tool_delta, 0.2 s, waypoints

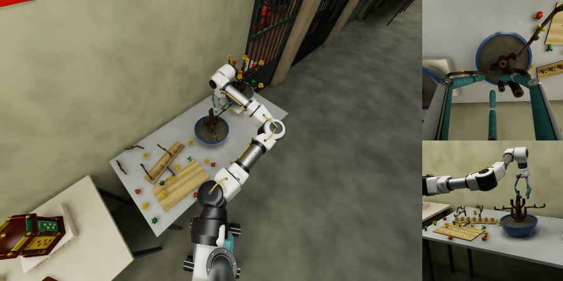R 43 774 735, -10 99 12, -98 -8 -20, 40, tips 0 -28 200, 22 13 199, -22 13 199. Base. Head -83 58. Camera 1054, 0 85 53, 100 0 0

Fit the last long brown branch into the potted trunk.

R500525447500498496500t500502499i500500500m500500500 B500500500 E500500
